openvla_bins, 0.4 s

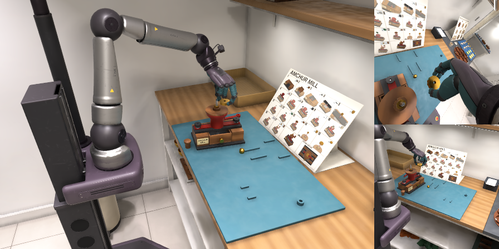R 150 -96 1119, 6 86 51, 72 31 -62, 35, tips 15 18 124, 24 69 125, 7 69 125, -10 43 56, -22 41 51. Base. Camera 748, -5 -86 -51

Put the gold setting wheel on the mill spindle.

114 97 163 128 131 131 54 129 129 129 128 128 128 128 128 128 128 128 128 128 128 128 128 128 128
